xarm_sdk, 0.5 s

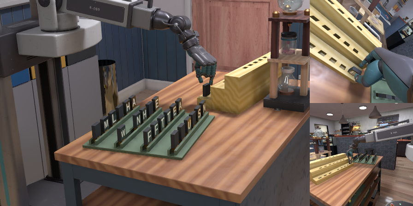R 681 8 96, -6 1 -100, 98 -20 -6, 11, tips 15 27 122, 15 69 123, 6 36 86, -8 31 77, -18 32 68. Camera 1322 -1745 664, -42 85 -33, 90 42 -5
arm.set_servo_cartesian([681.4, 7.8, 96.1, -176.6, -0.1, 78.3])
arm.set_gripper_position(96)
arm.move_thumb(15.1, 26.9, 122.3)
arm.move_index(15.4, 68.5, 123.0)
arm.move_middle(5.9, 36.4, 85.9)
arm.move_ring(-8.4, 31.0, 77.5)
arm.move_little(-18.1, 31.9, 67.9)

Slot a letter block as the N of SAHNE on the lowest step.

arm.set_servo_cartesian([654.5, -69.1, 117.0, -176.6, -0.2, 40.9])
arm.set_gripper_position(147)
arm.move_thumb(15.6, 22.8, 122.3)
arm.move_index(15.3, 71.4, 123.6)
arm.move_middle(6.5, 36.4, 86.8)
arm.move_ring(-8.4, 31.1, 77.7)
arm.move_little(-17.4, 32.5, 70.8)
